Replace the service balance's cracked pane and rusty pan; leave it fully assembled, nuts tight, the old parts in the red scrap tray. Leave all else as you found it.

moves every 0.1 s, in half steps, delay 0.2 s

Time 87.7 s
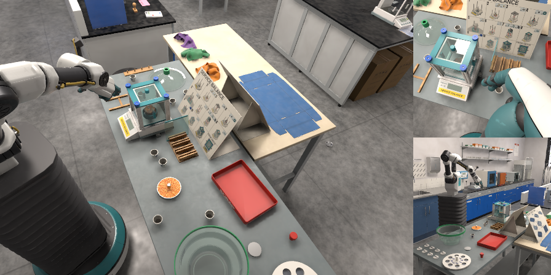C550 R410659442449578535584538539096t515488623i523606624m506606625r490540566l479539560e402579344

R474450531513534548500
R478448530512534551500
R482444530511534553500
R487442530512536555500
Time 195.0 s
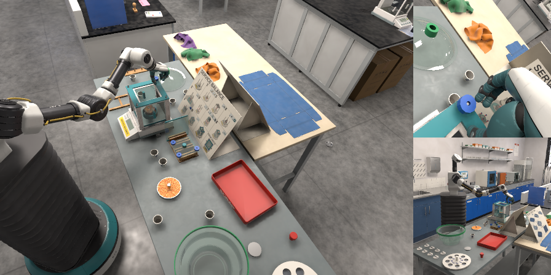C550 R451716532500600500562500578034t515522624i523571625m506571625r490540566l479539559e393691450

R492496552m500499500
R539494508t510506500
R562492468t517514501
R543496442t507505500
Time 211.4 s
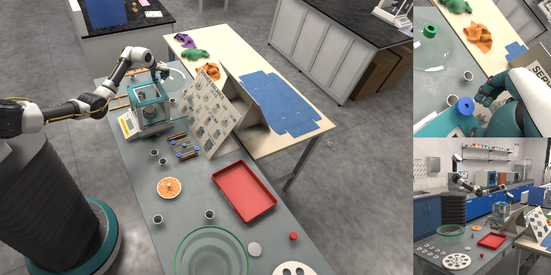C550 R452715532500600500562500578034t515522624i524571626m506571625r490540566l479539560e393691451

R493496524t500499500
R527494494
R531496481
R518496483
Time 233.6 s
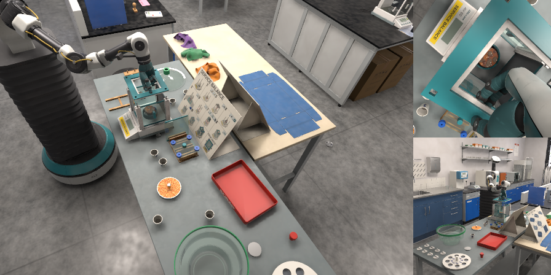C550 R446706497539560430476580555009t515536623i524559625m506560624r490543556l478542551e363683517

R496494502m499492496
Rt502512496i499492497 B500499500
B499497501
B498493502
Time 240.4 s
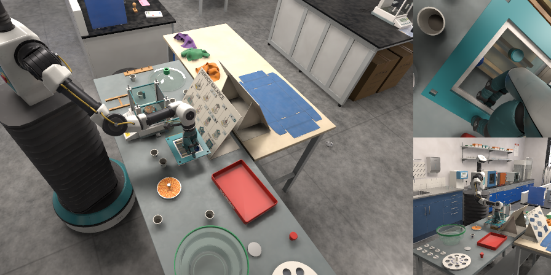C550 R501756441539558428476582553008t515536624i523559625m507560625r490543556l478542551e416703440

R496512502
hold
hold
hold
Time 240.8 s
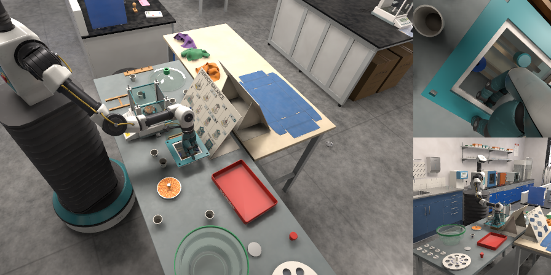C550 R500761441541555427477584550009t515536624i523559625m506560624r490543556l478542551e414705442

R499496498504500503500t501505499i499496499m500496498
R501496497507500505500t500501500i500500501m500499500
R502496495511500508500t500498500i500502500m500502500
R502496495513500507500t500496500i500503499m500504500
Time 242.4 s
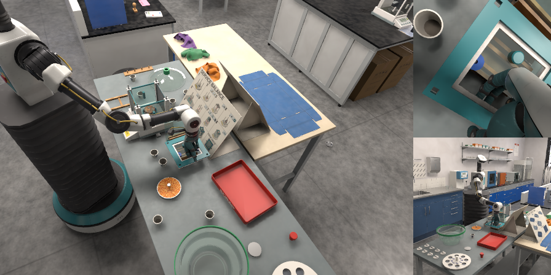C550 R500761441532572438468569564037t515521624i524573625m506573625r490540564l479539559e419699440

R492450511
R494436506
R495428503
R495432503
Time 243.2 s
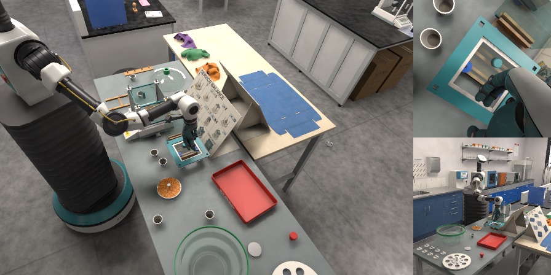C550 R498744445532572438468570564037t515521624i523573625m506573625r490540566l479539559e420694432

hold
B499500501
B496498503
B492496506
B488494510
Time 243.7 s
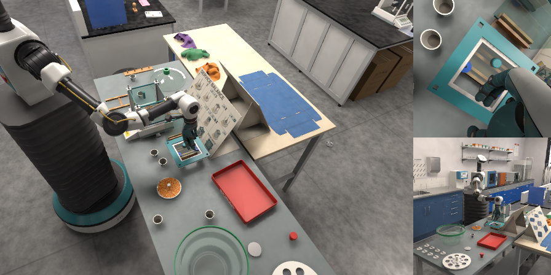C550 R499744445532572438467569564037t515521624i523573625m506573625r490540566l479539559e420694432

B484493513
B479491516
B476489519
B472487523
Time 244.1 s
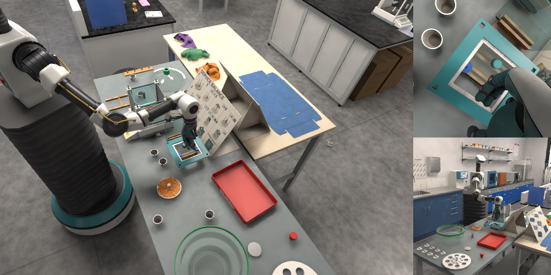C550 R498744445534572439466569563037t515521624i523573625m506573625r490540566l479539559e420694430

B469485525
B466484527
B462482530
B459481533
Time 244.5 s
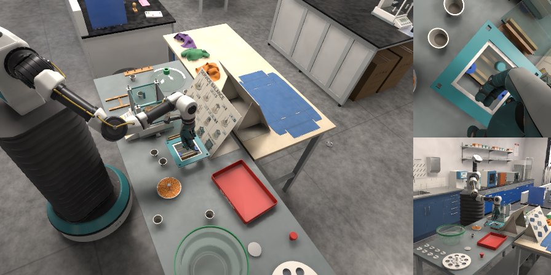C550 R497744444537572441462570561037t515521624i523573625m506573625r490540566l479539559e420694424

B458480535
B456479536
B454478537
B452477538
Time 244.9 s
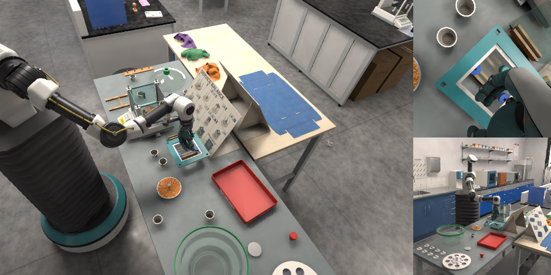C550 R496744443543572445456570557037t515521624i523573625m506573625r490540566l479539559e421694416

B452476539
B451476539
B451476539
B451476540
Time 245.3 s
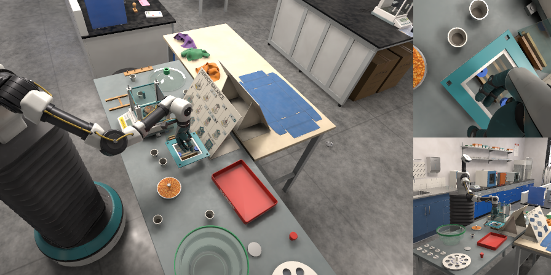C550 R495744441549572450450570552037t515521624i523573625m506573625r490540566l479539559e423694406

B452477540
B453477539
B454478537
B455478536
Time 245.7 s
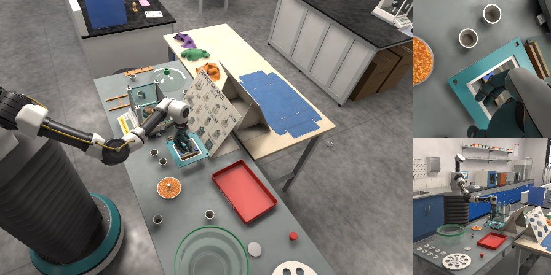C550 R493744439554572457444569546037t515521624i523573625m506573625r490540566l479539559e427694397

B458480534
B460481533
B463482530
B465483528
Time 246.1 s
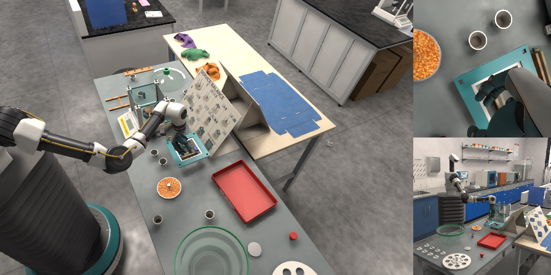C550 R493744437559572463440569540037t515521624i523573625m506573625r490540566l479539559e431694388

B469486525
B472487523
B475489520
B479490517
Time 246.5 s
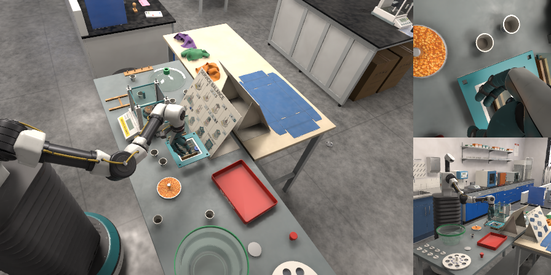C550 R492744436561572468437569534037t515521624i523573625m506573625r490540566l479539559e435694382

B484492513
B487494510
B491497507
hold
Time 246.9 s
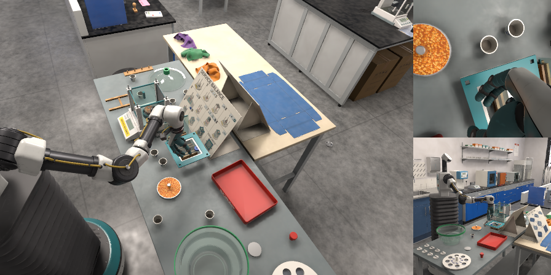C550 R492744435563572471435569531037t515521624i523573625m506573625r490540566l479539559e437694378

hold
hold
hold
hold
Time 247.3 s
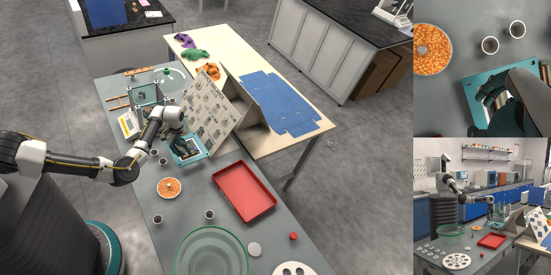C550 R491744435563572472435569530037t515521624i523573625m506573625r490540566l479539559e438694377

hold
hold
hold
R482484517505514497500t500501500i500498500m500498500
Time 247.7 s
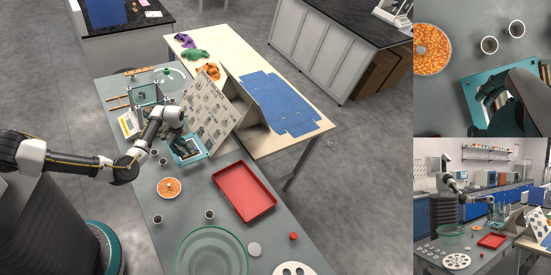C550 R492744435563572471435569530037t515521624i523573625m506573625r490540566l479539559e438694377

R465470535512528493500t500504500i500496500m500496500
R448456554520544491500i500496500m500496500
R439450563525554491500t501500500i501500500m501500500
R435446568528560493500t501510498i500495499m500495499r500500499l500500499
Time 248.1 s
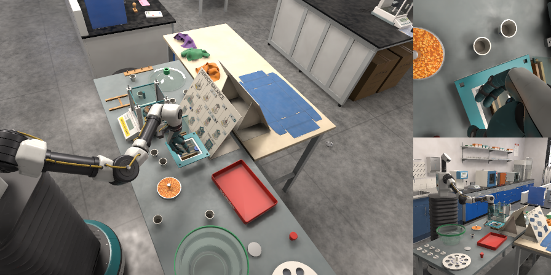C550 R489742438562572469439569538034t515522624i523571625m506571625r490540566l479539559e437695378

R431442570531560494500t500501500i500499500m500499500r499500500l501500500
R429438569531560494500t501510498i499494499m500495499r500500499l500500499
R429438569531558494500t500496501i500501500m500501500r500500501l500500501
R427436570532556496500m500502500
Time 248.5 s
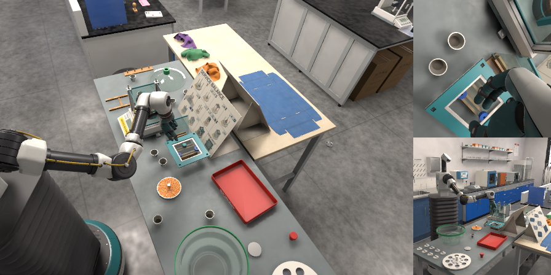C550 R476732451552576460463562569023t515529623i524567625m506567624r490540565l479539559e433697384

R427436570535556497500i500503501m500502501
R427434570536556499500m500501501
R428436567535554501500
R428440567533554502500
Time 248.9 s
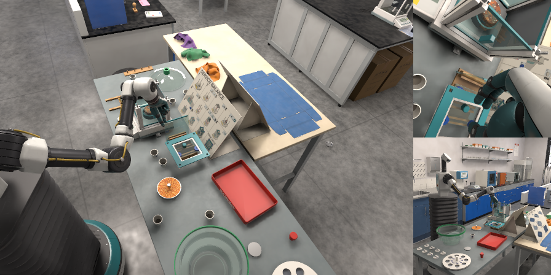C550 R462721464538584460496544590027t515526624i524568625m506568625r490540566l478539560e425701394

R427448566533556502500
R427458566533560502500
R429468562531558503500
R434482562531558503500
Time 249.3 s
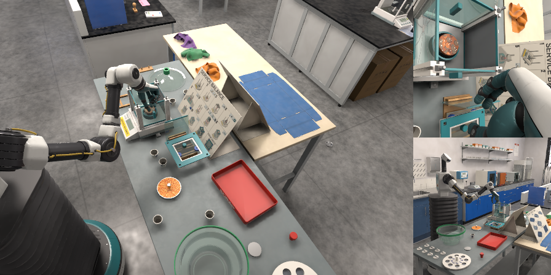C550 R447710478523592469530523592028t515525624i523568626m506568625r490540566l478539560e411703408

R435494561530558501500
R437510560530560501500
R440520556530558501500
R449528549530550501500
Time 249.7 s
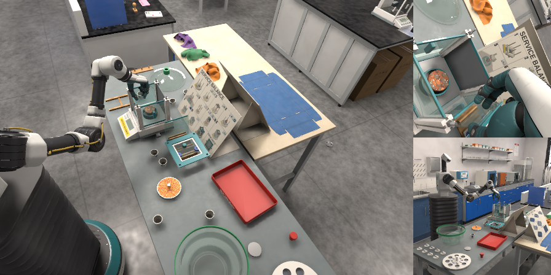C550 R434707491511598483564506576028t515525624i523568626m506568625r490540566l478539560e394703418

R458528539528542501500
R475518521519526501500
R488506507509510500500
hold
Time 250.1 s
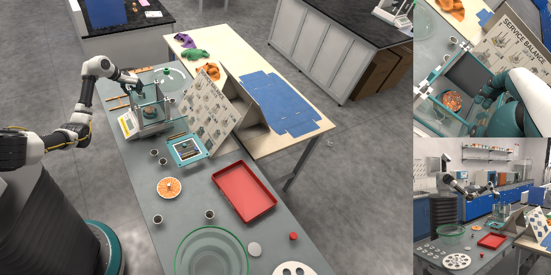C550 R422713503506600501588494547028t515525624i523568626m506568625r490540566l478539560e379704422

hold
hold
R499516498
R499536498
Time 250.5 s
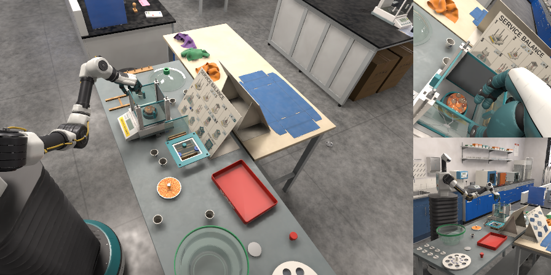C550 R422713503507600504589492545028t515525624i523568626m506568625r490540566l478539560e379704421

R500548496
R498542496500500500500
R499534498
R497528499
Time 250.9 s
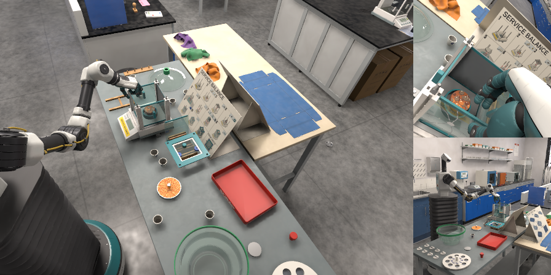C550 R422719503507600503589493545028t515525624i523568626m506568625r490540566l478539560e379706419

R496516497
hold
hold
Rt500504500i500495500m500495500
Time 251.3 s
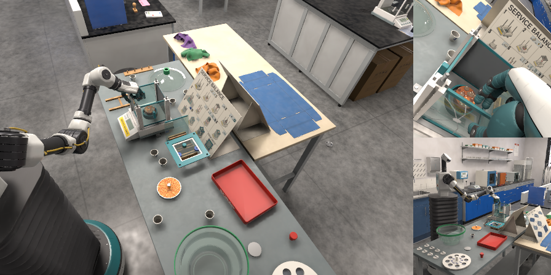C550 R422725503506600503589493545028t515525624i523568626m506568625r490540566l478539560e379708417

R499496498
Rt500504500i500494500m500495500
Rt500503500i500494500m500495500
Rt500503500i500494500m500495500
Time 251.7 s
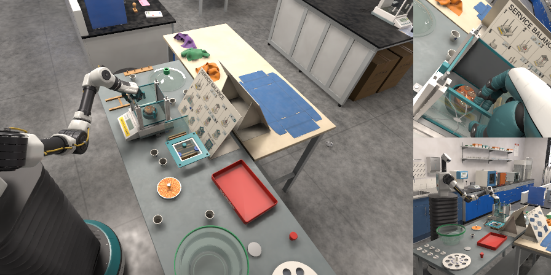C550 R422726503506600503589493545021t515528624i523564626m506564625r490540566l478539560e379708417

Rt500503501i500494500m500495500
Rt500503501i500494500m500495500
Rt499504500i500494500m500495500
Rt499507500i500495500m500494500
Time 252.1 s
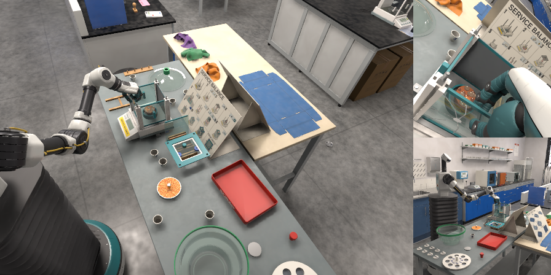C550 R422726503506600503589493545011t516532625i524557626m506558626r490540566l478539560e379708417

Rt500507500m500495500
Rt500506500
Rt501510496i498492497m500495497r500500499l500500499
Rt504529486i495483492m499486491r500500497l501501498
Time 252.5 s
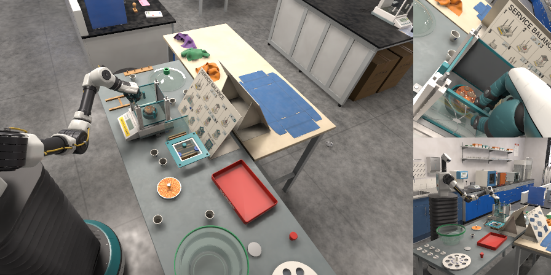C550 R422725503507600503589493545001t515537625i524552626m506553626r490540566l478539560e379708417

Rt507544472i493475487m497479485l501500497
Rt508547468i491474486m499478485r500500497l501501497
Ri489476487r500500497
Ri491474485r500500497l501500498
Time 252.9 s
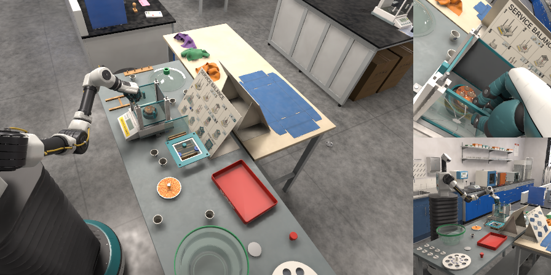C550 R422726503506600503589493545000t515539624i526550626m505551624r490540564l479539557e379708417

Rt507545469m498478485r500500497l500500498
R496494497r500500497l500500498
hold
Rr500501497l500501498
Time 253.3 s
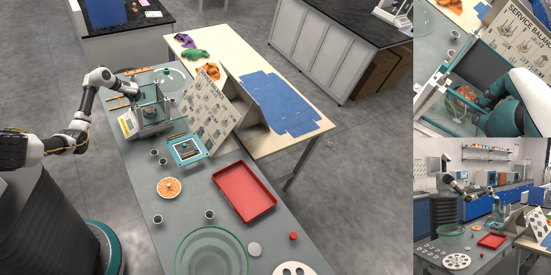C550 R422726503507600503589493545000t515539624i524551626m506551625r490540560l479540555e379708417

hold
hold
R498482496r499501499l500501498
R498468496
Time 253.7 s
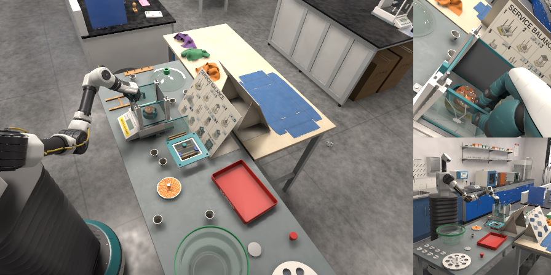C550 R422726503507600503589493545000t515539624i524551626m506551625r490541557l479541552e379708417

R497446499
R497432499i491473484r500502499
R497416499
R498412496
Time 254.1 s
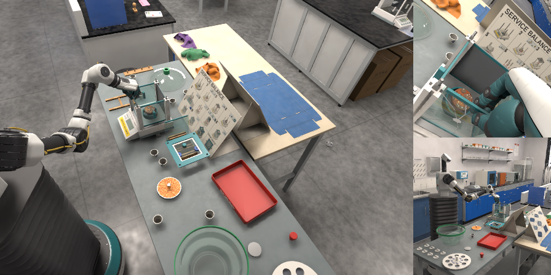C550 R422719503507600503589492545000t515539624i524551626m506551625r490542556l478542551e379707419

R498410496
R498410496
R497408499
R497408499498500501500
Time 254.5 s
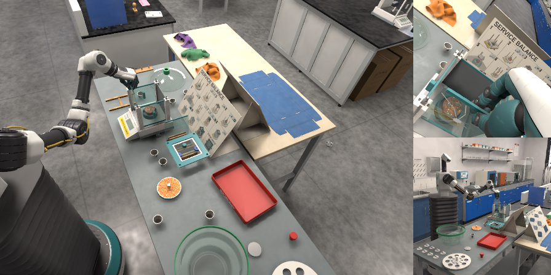C550 R422703503507600503589493545000t515539624i524551626m506551625r490543556l478542551e379701424

R496410497
R498414496
R498442496
R498474496
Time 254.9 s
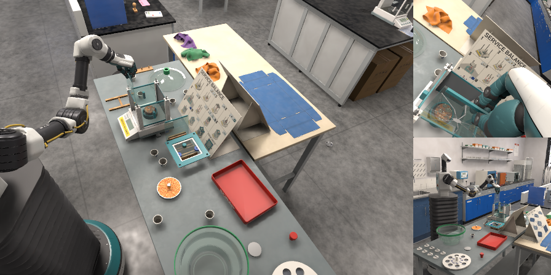C550 R422686503506600503589493545000t515539624i524551626m506551625r490543556l478542551e380692431

R496494497
hold
hold
hold
R496480497
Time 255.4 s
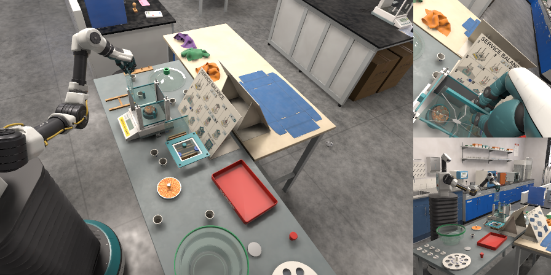C550 R422682503506600503589493545000t515539624i524551626m506551625r490543556l478542551e380687433

R499464498502500499500
R502442499503500496500
R506438499503500496500
R505458497503502501500
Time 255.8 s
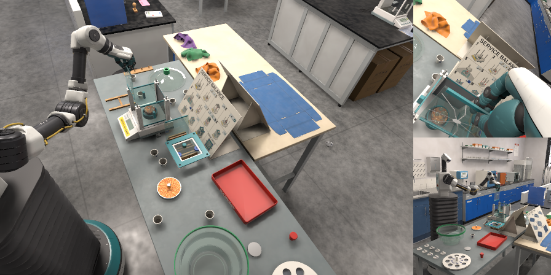C550 R422678503506600503589493545000t515539624i524551626m506551625r490543556l478542551e380686434

R506488494498504505500
R503504494498504505500
R500500496499502503500
R496496497t506545470m498479486
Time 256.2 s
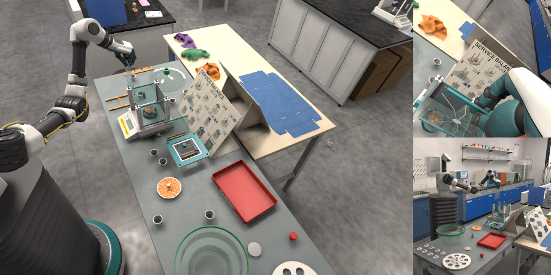C550 R424672503505600503590494544000t515539624i524551626m506551625r490543556l478542551e381681436

hold
hold
B500499500
B498494500
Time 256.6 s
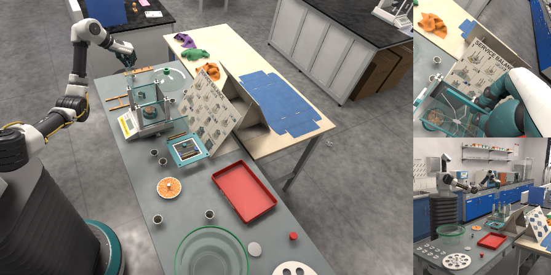C550 R424672503505600503590494543000t515539624i524550626m506551625r490543556l478542551e382681436

B496487500
B493480500
B491475500
B490469500
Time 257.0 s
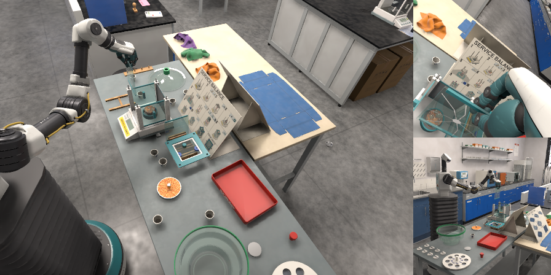C550 R426672502505600503590494543000t515539624i524550626m506551625r490543556l478542551e384681435

B489464500
B487460500
B486458500
B485455500
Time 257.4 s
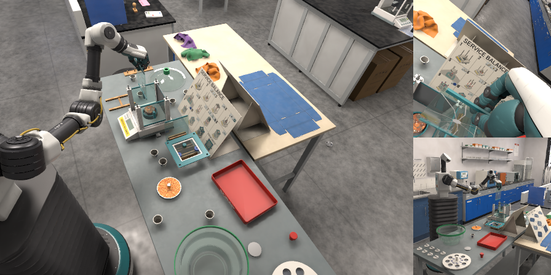C550 R441672496505600503590494543000t515539624i524550626m506551625r490543556l478542551e397681430

B485455500
B485455500
B485456500
B486458500
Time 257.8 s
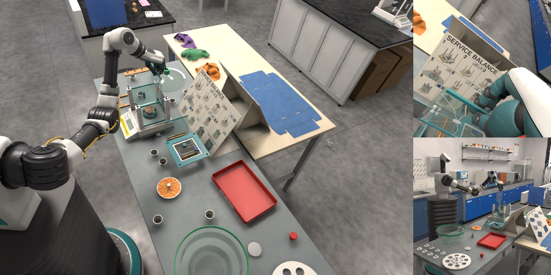C550 R459672489505600503590494543000t515539624i524550626m506551625r490543556l478542551e415681423

B487461500
B489465500
B490470500
B492476500
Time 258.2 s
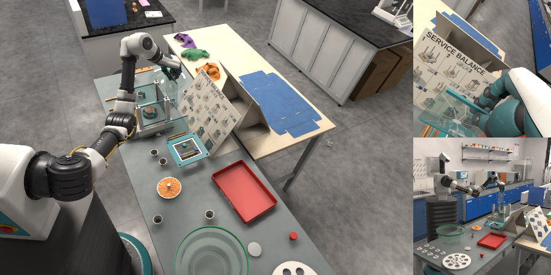C550 R476673483505600503590494543000t515539624i524550626m506551625r490543556l478542551e432681417

B494482500
B496489500
B498495500
hold
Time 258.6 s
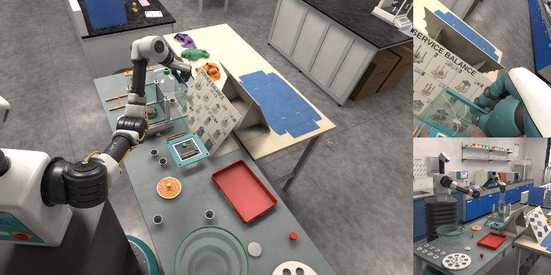C550 R486673479505600503590495543000t515539624i524550626m506551625r490543556l478542551e442680413

hold
Ri491472483
hold
hold
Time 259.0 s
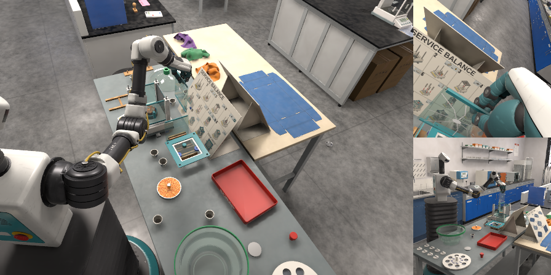C550 R485672479505600503590494543000t515539624i524550626m506551625r490543556l478542551e443680412

hold
hold
hold
R513512486501504502500
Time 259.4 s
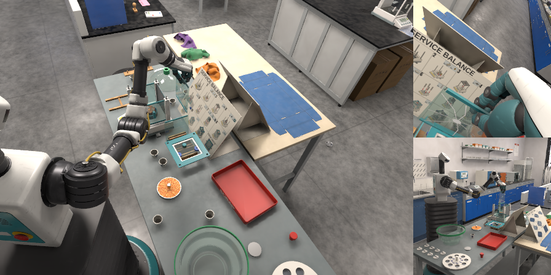C550 R486672479505600503590494543000t515539624i524550626m506551625r490543556l478542551e444681412

R532532471505508504500
R554554454507514505500
R567566443512520505500
R570572436513526507500
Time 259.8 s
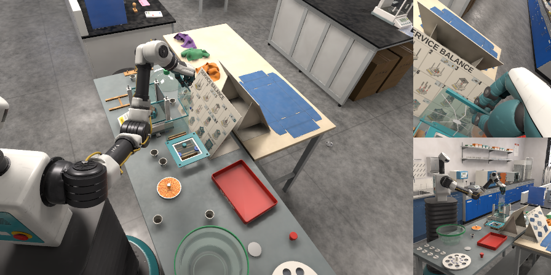C550 R490677476503600505591495540000t515539624i524550626m506551625r490543556l478542551e447684410

R567572435513528507500
R566568434511528508500
R565568432510526510500
R567568427509524511500
